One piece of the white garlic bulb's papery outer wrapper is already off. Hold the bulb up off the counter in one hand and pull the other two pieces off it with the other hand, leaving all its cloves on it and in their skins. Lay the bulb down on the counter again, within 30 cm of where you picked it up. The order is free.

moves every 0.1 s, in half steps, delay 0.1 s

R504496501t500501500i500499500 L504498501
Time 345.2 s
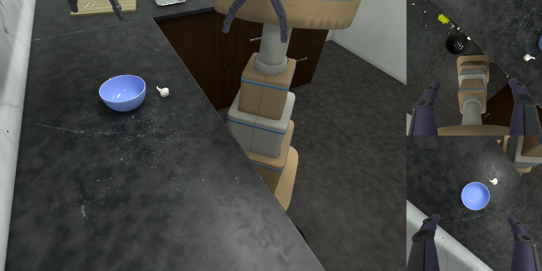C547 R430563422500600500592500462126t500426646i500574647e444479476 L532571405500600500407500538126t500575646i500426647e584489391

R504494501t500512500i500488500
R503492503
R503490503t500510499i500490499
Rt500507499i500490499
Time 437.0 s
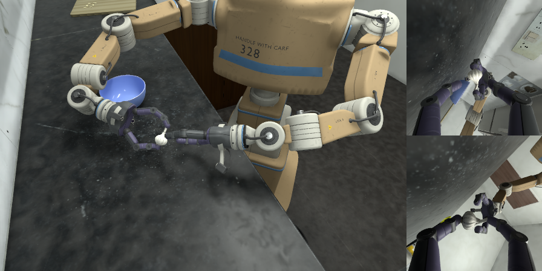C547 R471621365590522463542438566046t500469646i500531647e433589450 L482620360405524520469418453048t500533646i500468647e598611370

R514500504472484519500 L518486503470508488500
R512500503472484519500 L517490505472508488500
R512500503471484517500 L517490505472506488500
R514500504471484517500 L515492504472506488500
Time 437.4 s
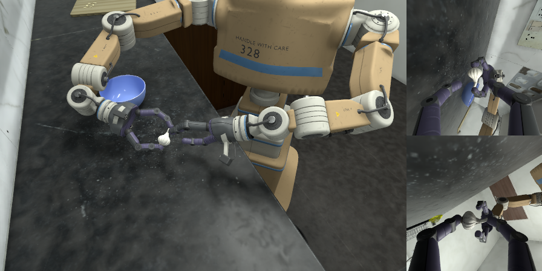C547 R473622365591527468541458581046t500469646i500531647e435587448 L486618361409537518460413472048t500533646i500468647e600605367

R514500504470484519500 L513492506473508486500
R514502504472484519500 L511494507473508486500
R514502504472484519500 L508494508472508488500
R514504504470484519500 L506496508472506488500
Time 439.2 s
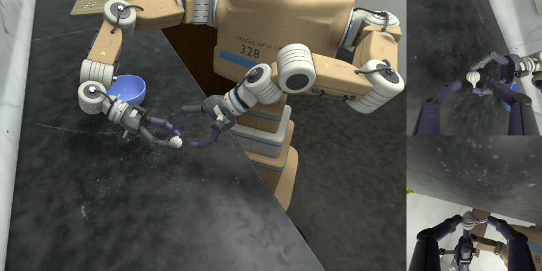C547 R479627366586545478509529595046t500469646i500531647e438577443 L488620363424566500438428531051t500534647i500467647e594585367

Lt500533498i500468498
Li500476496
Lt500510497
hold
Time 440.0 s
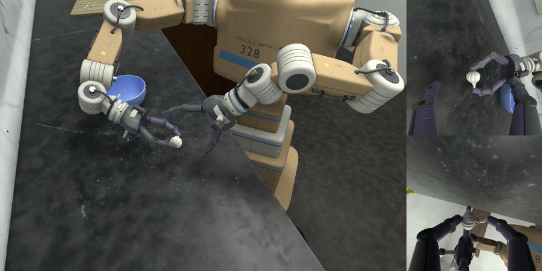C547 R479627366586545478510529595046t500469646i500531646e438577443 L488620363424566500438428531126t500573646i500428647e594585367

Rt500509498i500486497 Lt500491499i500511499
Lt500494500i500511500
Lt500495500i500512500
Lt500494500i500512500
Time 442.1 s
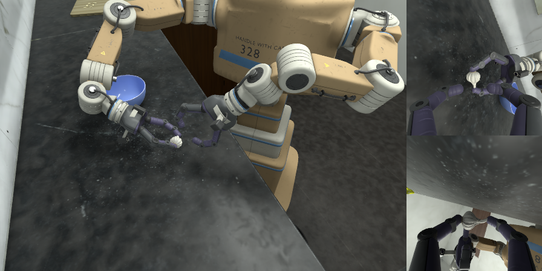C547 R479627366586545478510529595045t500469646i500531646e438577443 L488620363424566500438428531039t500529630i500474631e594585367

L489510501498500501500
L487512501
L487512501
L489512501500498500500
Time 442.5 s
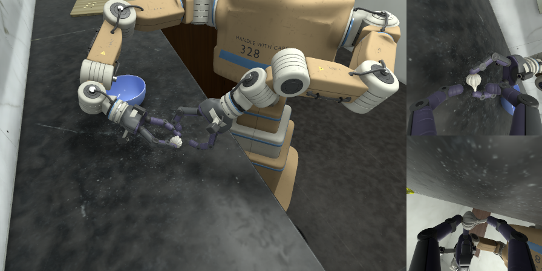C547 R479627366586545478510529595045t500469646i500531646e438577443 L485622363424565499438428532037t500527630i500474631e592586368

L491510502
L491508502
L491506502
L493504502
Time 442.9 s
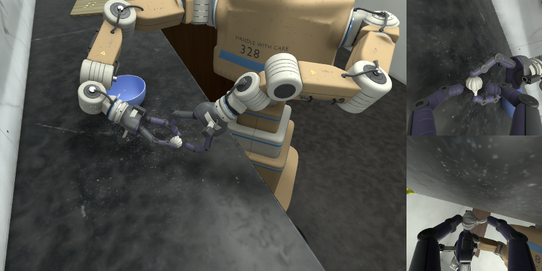C547 R479627366586545478510529595045t500469646i500531646e438577443 L483625363424565499438429531036t500527630i500474631e589587369

L496504501
L496502501
L498500501
L499500502
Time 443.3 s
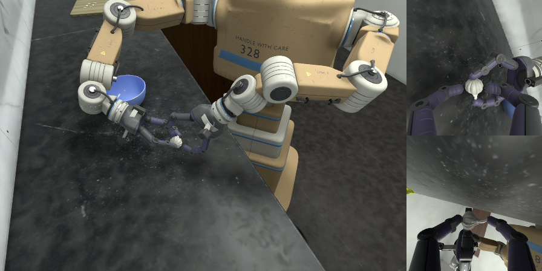C547 R479627366586545478510529595045t500469646i500531646e438577443 L481626363424565499438428532036t500527630i500474631e588587370

hold
hold
hold
Lt500489500i500512500
hold
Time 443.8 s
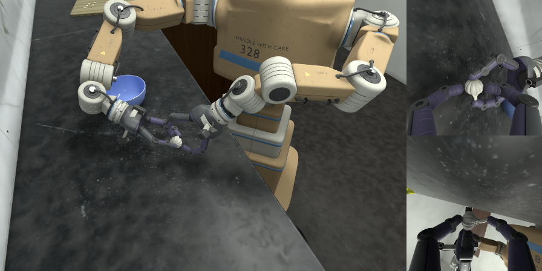C547 R479627366586545478510529595045t500469646i500531646e438577443 L480627363424565498438429532036t500526630i500474631e587587370

Lt500491500i500506500
Lt500503498i500503497
Li500504496
hold
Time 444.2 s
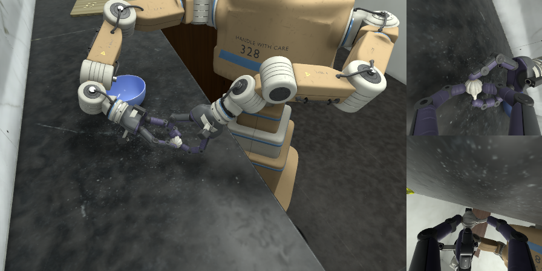C547 R479627366586545478510529595045t500469646i500531646e438577443 L481626363424565498438429532027t500522630i500479632e587587370

L503496503t500498499i500504498
Li500504499
hold
hold
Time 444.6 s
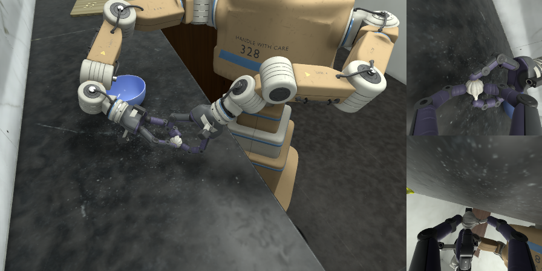C547 R479627366586545478510529595045t500470646i500531646e438577443 L481627363424565498438429532027t500523630i500480631e587587370

hold
L506494502
L508492502
L508492502
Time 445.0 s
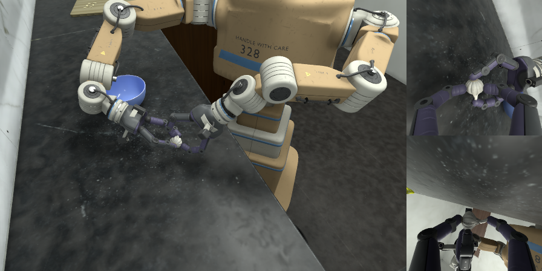C547 R479627366586545478510529595045t500469646i500531646e438577443 L481626363424565498438429532026t500523629i500480631e588587370

L508494502
hold
L505494503t500498500
hold
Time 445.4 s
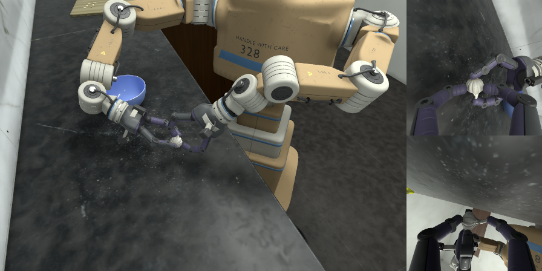C547 R479627366586545478509529595045t500469646i500531646e438577443 L482626363424565498438429532026t500523630i500480631e588587370

hold
R503496503 L504496501t500498499i500504498
Li500505498
hold
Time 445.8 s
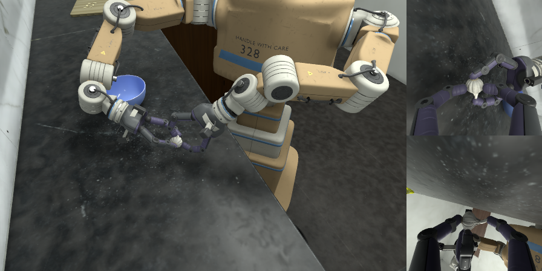C547 R479626366586545478510529595045t500469646i500531646e438577443 L482626363424565498438429532025t500522630i500480631e588587370

hold
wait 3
L506494502
hold
hold
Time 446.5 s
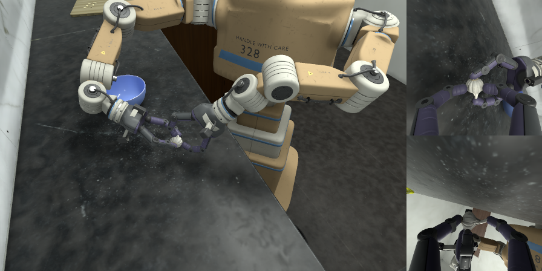C547 R479626366586545478510529595045t500469646i500531646e438577443 L482626363424565498438429532025t500522630i500480631e588587370

hold
L506494502
L508494502
L508494502
Lt500498499
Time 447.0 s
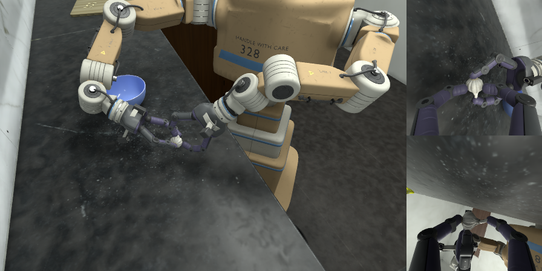C547 R479627366586545478510529595045t500469646i500531646e438577443 L482625363424565498438429532023t500521630i500482631e589587369

hold
Li500502500
hold
L506496502t500499500
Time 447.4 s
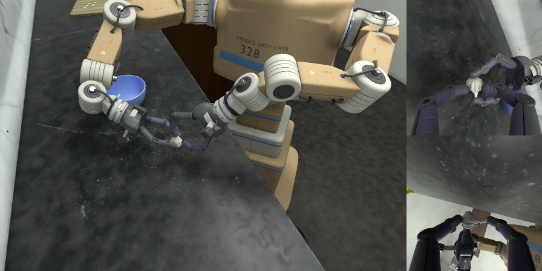C547 R479627366586545478510529595045t500469646i500531646e438577443 L482625363424565498438429532019t500520629i500484630e589587369

L508494502t500498500i500503499
L510492503
L510490503t500498500
L510490503i500502500
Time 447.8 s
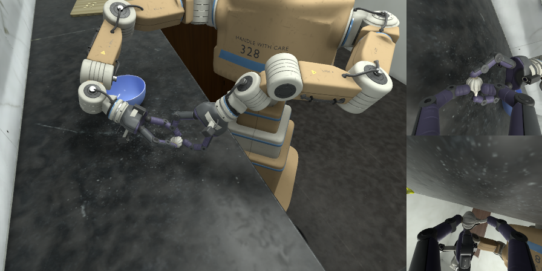C547 R479627366586545478510529595045t500469646i500531646e438577443 L483624363424565498438428532016t500519629i500486629e590587369

L512490503t500499500
Li500500501
Lt500499501i500498502
Lt500497500i500498501
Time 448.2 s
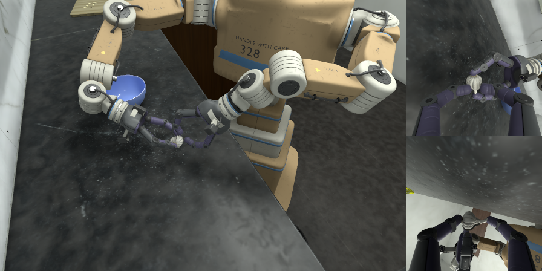C547 R479627366586545478510529595045t500469646i500531646e438577443 L485623363424565498438429532013t500517629i500488629e591586368

Lt500501500i500496500
Lt500512500i500486500
hold
hold
hold
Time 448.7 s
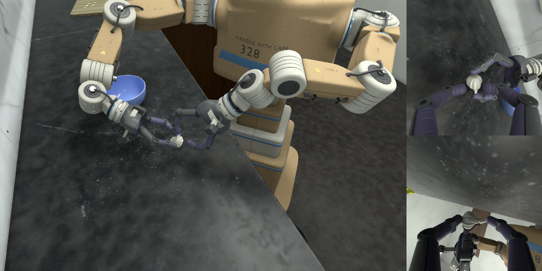C547 R479627366586545478510529595045t500469646i500531646e438577443 L485623363424565498438429532032t500526630i500476631e591586368

hold
hold
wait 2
L499502502502502509500
L494510500504506518500
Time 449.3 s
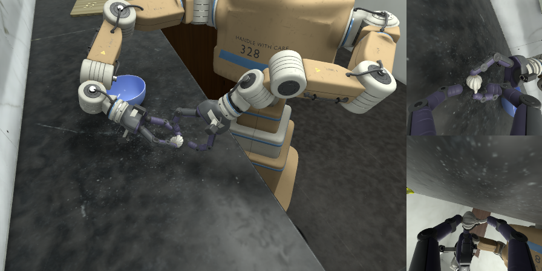C547 R479627366586545478510529595045t500469646i500531646e438577443 L485623363424565498438429532039t500528630i500473631e591586368

L490512499504506518500
L490508499
L491506502
L493504504
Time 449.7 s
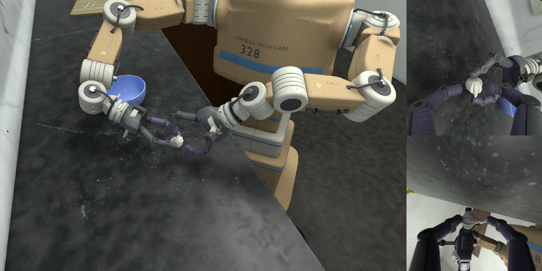C547 R479627366586545478510529595045t500469646i500531646e438577443 L482625362419558502446422532039t500528630i500473631e593592368

hold
Lt500495500i500502500
Lt500487500i500512500
Lt500488500
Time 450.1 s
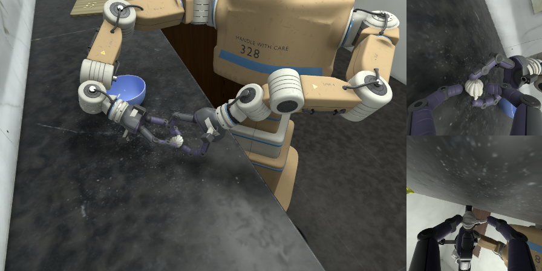C547 R479627366586545478510529595045t500469646i500531646e438577443 L481626363418558502446422532038t500527630i500473631e592593368

Lt500502500i500501500
Lt500502498i500501497
hold
L501498502t500498499i500503499
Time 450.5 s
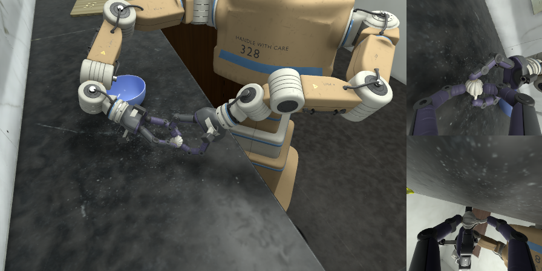C547 R479627366586545478510529595045t500469646i500531646e438577443 L481626363418558502446422532028t500522630i500478631e592593368

hold
hold
hold
hold
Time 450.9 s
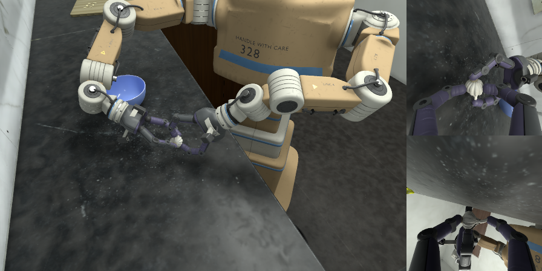C547 R479627366586545478510529595045t500469646i500531646e438577443 L481626363418558502446422532026t500522629i500479630e592593368

Lt500498500
Li500503499
hold
hold
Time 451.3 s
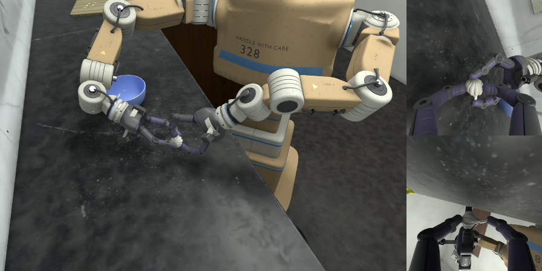C547 R479627366586545478510529595045t500469646i500531646e438577443 L481626363418558502446422532026t500521630i500479630e592593368

L504496501
L506496502
L506496502
L506496502
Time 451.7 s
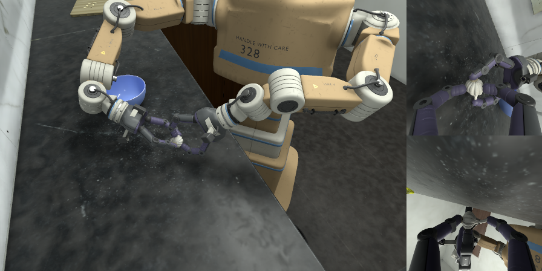C547 R479627366586545478510529595045t500469646i500531646e438577443 L481626363418558502446422532025t500521630i500479630e592593368

L506494502
L506494502i500503499
hold
Li500503499
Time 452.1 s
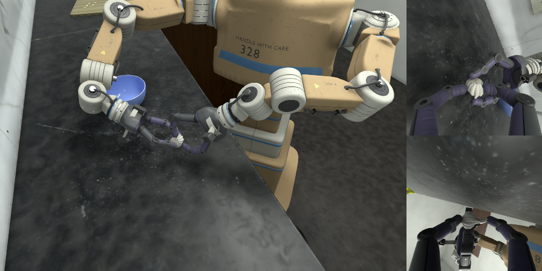C547 R479627366586545478510529595045t500469646i500531646e438577443 L482626363418558502446422532024t500520630i500480630e593592368

Lt500498499
hold
hold
Li500503499
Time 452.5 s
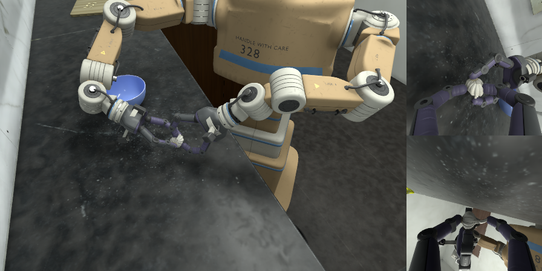C547 R479627366586545478510529595045t500469646i500531646e438577443 L482626363418558502446422532023t500520630i500480630e593592368

hold
hold
hold
hold
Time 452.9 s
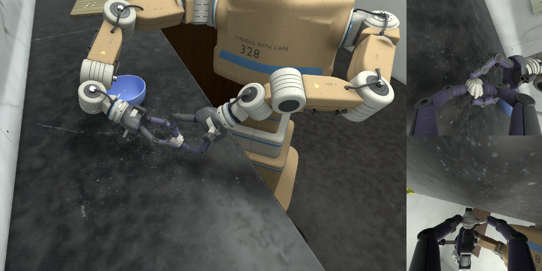C547 R479627366586545478510529595045t500469646i500531646e438577443 L482626363418558502446422532023t500520629i500480630e593592368

hold
hold
hold
hold
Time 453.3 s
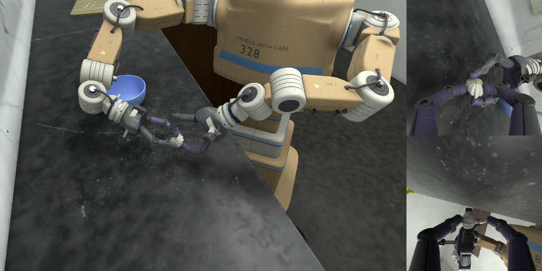C547 R479627366586545478510529595045t500469646i500531646e438577443 L482626363418558502446422532023t500520629i500480630e593592368

Lt500499500
hold
hold
Lt500498499
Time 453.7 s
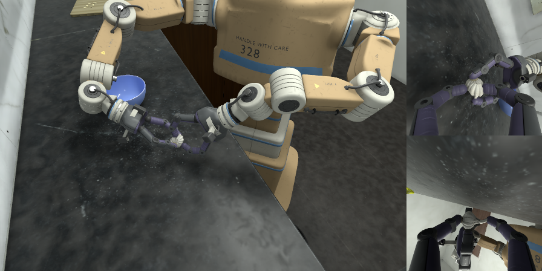C547 R479627366586545478510529595045t500469646i500531646e438577443 L482626363418558502446422532023t500520630i500480630e593592368

hold
hold
hold
hold
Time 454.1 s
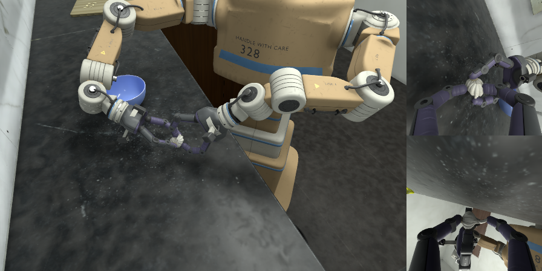C547 R479627366586545478510529595045t500469646i500531646e438577443 L482626363418558502446422532023t500520630i500480630e593592368

hold
hold
L506496502
hold
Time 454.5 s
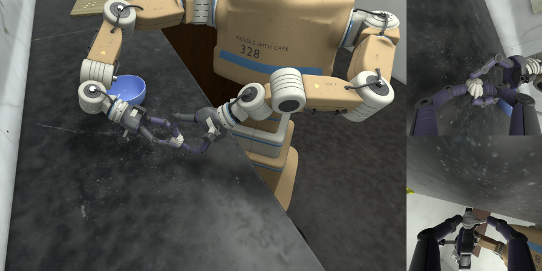C547 R479627366586545478510529595045t500469646i500531646e438577443 L482626363418558502446422532023t500520630i500480630e593592368

L506494502
hold
L506494502
hold
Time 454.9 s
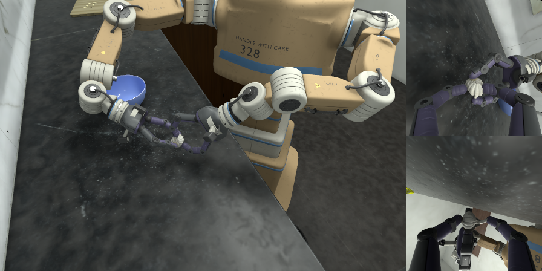C547 R479626366586545478509529595045t500469646i500531646e438577443 L482625363418558502446422532023t500520630i500480631e593592368

L506494502
L506496502
L506496502t500499500i500502500
hold
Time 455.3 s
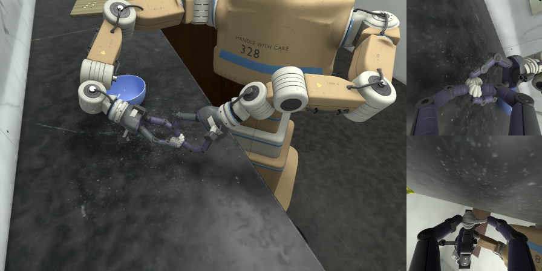C547 R479627366586545478510529595045t500469646i500531646e438577443 L483625363418558502446422532019t500518629i500483629e594592367

Lt500499500
Lt500497501i500502501
Lt500499500i500502500
hold
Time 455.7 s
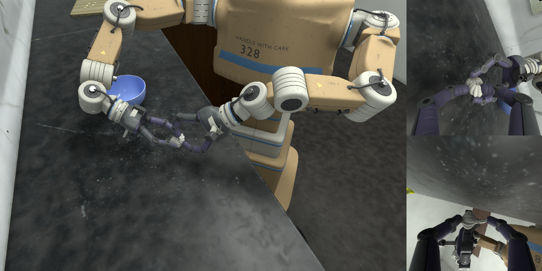C547 R479627366586545478510529595045t500469646i500531646e438577443 L483625363418558502446422532016t500516630i500484630e594592367

Lt500499499i500503499
Lt500499500
hold
Lt500499500
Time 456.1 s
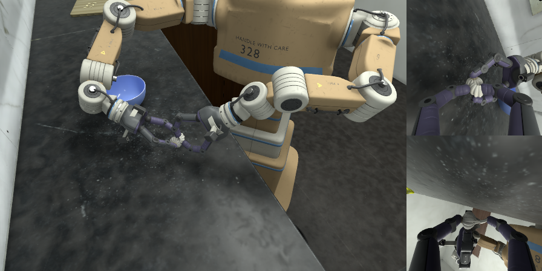C547 R479627366586545478510529595045t500469646i500531646e438577443 L483625363418558502446422532014t500516629i500486630e594592367

Lt500498500
L506496502
L510492503
L520486503i500503499
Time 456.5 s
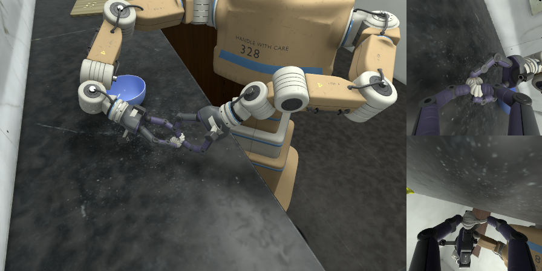C547 R479627366586545478510529595045t500469646i500531646e438577443 L483625363418558502446422532013t500516630i500486630e594592367

L530478504498502499500
L533482507487508494500i500502500
L529488516475518487500t500499499
L523496523464526480500t500496501i500503502
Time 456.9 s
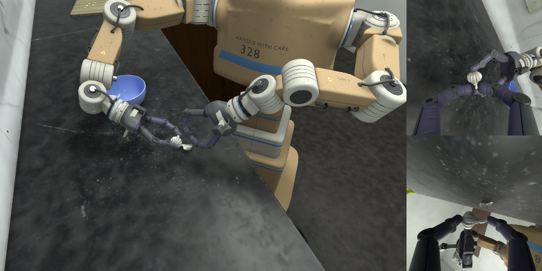C547 R479627366586545478510529595045t500469646i500531646e438577443 L489622364420560501445426539009t500514629i500488629e598591365

R501496502502502499500 L518502526460528479500t500496501
R504494501504502499500 L512500518473520486500t500496501i500504501
R504494501 L508498508489508493500t500496500i500505500
Lt500496500i500505500
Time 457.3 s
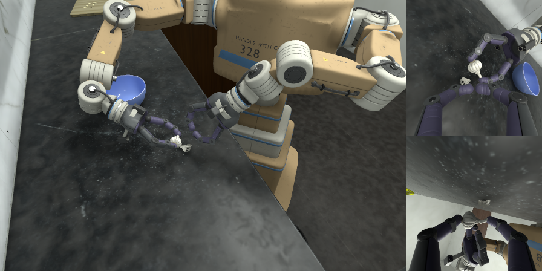C547 R479626366586545478511527596045t500469646i500531646e438577443 L491622368428569499446444563001t500510630i500492631e596582366

R503498503500500500500 Lt500496500
Lt500499499i500503498
R503496503 L504496501t500499498i500504497
L508494494501498504500t500505500i500497499
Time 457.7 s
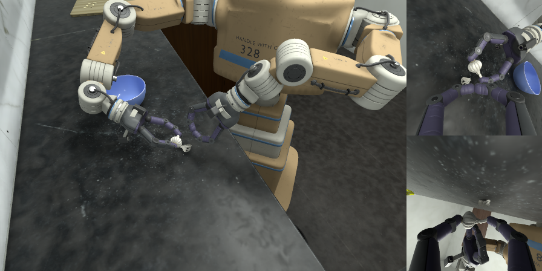C547 R479626366586545478511526596045t500469646i500531646e438577443 L492623368428570499445444563000t500508630i500494631e595582366

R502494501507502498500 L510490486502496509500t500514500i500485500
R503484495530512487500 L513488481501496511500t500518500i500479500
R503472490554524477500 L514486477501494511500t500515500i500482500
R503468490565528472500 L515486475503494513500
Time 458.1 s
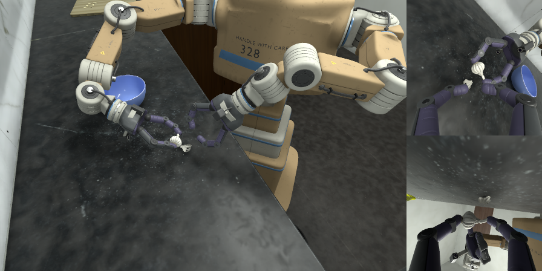C547 R479624365588543479518511598045t500469646i500531646e439578442 L493621364424566498447441561027t500523630i500479631e599583365

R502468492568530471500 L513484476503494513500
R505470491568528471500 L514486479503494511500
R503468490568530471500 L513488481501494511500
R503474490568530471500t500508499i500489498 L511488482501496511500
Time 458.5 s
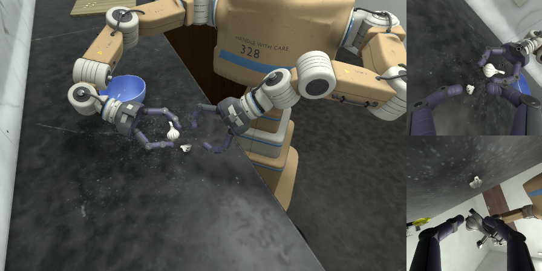C547 R479618362592534479535458584030t500475645i500522645e440581440 L495618359419559495449435557040t500528630i500472631e605586363

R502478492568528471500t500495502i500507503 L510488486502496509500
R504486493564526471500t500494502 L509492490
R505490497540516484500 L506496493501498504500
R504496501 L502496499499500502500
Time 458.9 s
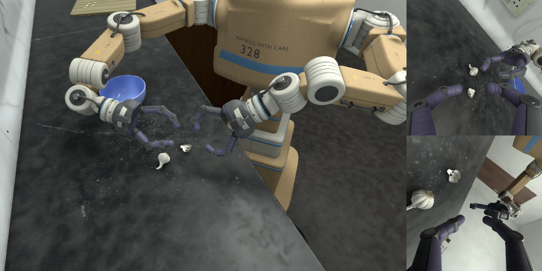C547 R479614360593526474535419548035t500473646i500525647e442583438 L497617356417555494451432555040t500528630i500472631e609589362

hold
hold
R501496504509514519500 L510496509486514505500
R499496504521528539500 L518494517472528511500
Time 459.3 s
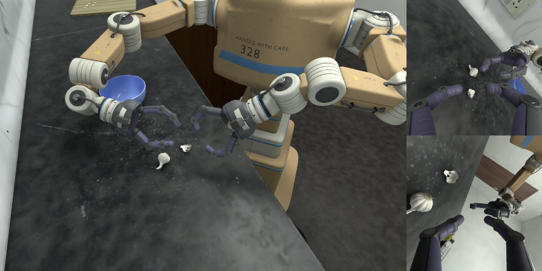C547 R479615360593527474537418545037t500472646i500527647e442583438 L497617356416554494452433556040t500528630i500472631e609589362

R496494507524536548500 L523492523465536513500
R496496507526536548500 L523494523465536513500
R494500507526534548500 L521496520467536514500
R497504503526534548500 L522496518467536514500
